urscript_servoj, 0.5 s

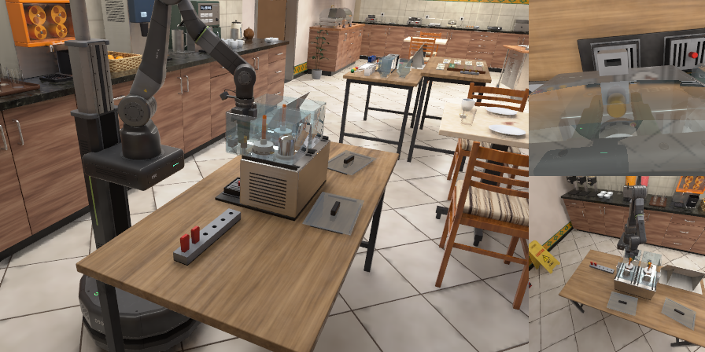R joints -26 27 103 0 51 26, 444 116 232, 0 -1 -100, 0 100 -1, 34. Torso joints 455. Base. Camera 1081 -1108 714, -37 83 -42, 90 42 4
servoj([-0.4577, 0.4647, 1.7906, -0.0052, 0.8914, 0.4601])
rq_move(177)
set_torso([0.455])
set_base([0.000, 0.000, 0.0000])

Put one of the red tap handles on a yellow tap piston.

servoj([-0.4556, 0.3595, 1.7143, -0.0047, 1.0729, 0.4570])
set_base([0.000, 0.000, 0.0001])
